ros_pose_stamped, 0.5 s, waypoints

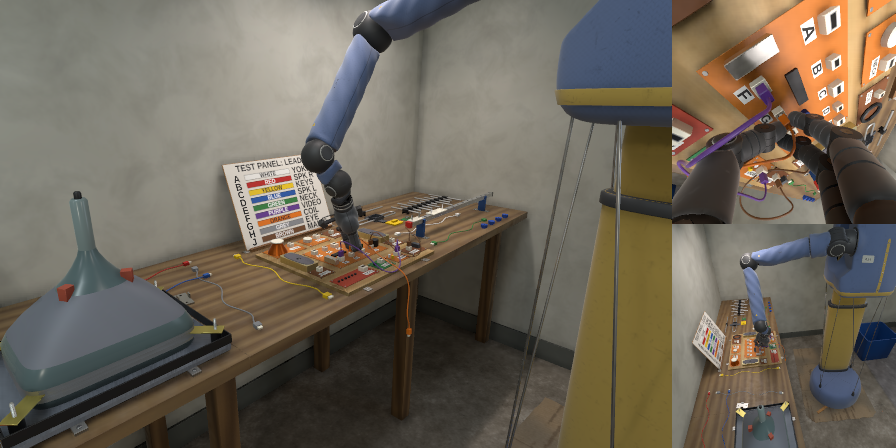R 129 -761 777, -45 -25 -85, -32 -85 42, 0, tips 0 -8 174, 15 14 179, -15 1 174. Base. Camera 960 195 1232, -59 -75 -29, -78 62 0
pose: {position: {x: 0.1291, y: -0.7610, z: 0.7773}, orientation: {x: 0.940, y: -0.210, z: -0.201, w: 0.180}}
gripper: {position: 0.0000}
thumb: {thumb_x: 0.0000, thumb_y: -0.0079, thumb_z: 0.1742}
index: {index_x: 0.0152, index_y: 0.0139, index_z: 0.1791}
middle: {middle_x: -0.0152, middle_y: 0.0009, middle_z: 0.1742}
base: {forward: 0.0000, left: 0.0000, turn_left: 0.000}

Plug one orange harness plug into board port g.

pose: {position: {x: 0.1290, y: -0.7612, z: 0.7663}, orientation: {x: 0.940, y: -0.210, z: -0.200, w: 0.179}}
thumb: {thumb_x: 0.0000, thumb_y: 0.0138, thumb_z: 0.1621}
index: {index_x: 0.0152, index_y: -0.0122, index_z: 0.1670}
middle: {middle_x: -0.0152, middle_y: -0.0101, middle_z: 0.1682}
base: {forward: 0.0000, left: 0.0001, turn_left: 0.000}
